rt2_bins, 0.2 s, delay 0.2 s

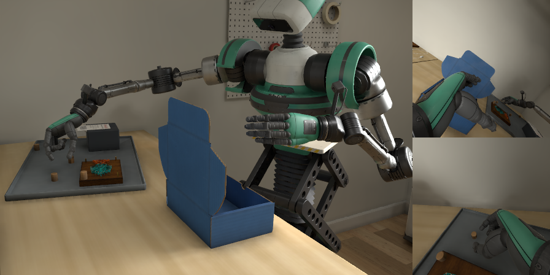R 667 -388 73, 31 49 -81, 84 -55 -1, 19, tips 15 23 124, 15 71 125, 6 44 74, -10 40 66, -22 39 59. L 407 123 211, 20 -97 -15, -96 -16 -22, 96, tips 15 12 123, 21 -106 124, 4 -106 125, -13 -107 122, -28 -104 102. Base. Camera 1221 654 430, -73 -63 -26, -66 75 1

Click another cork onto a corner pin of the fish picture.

0 128 128 128 128 128 128 205 128 128 128 128 128 128 128 128 128 128 128 128 128 128 128 128 128 128 128 128 128 0 128 128 128 128 128 128 128 128 128 128 128 128 128 128 128 128 128 128
